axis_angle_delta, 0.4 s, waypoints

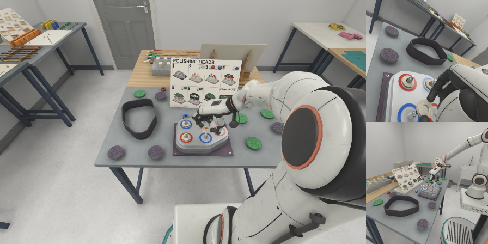R 497 25 120, 2 0 -100, 56 83 1, 18, tips 24 39 155, 24 94 157, 9 63 92, -14 60 82, -31 58 74. Base. Camera 19 154 713, 66 -2 -75, -3 -100 0

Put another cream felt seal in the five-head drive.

position: -1.2 0.0 -0.3; rotation: -0.07 0.98 0.20 1.0; gripper: 0.3; thumb: 0.0 0.3 -0.1; index: 0.0 -0.3 -0.1; middle: 0.0 0.0 0.0; ring: 0.0 0.0 0.0; little: 0.0 0.0 0.0
base: 0.0 0.0 0.0
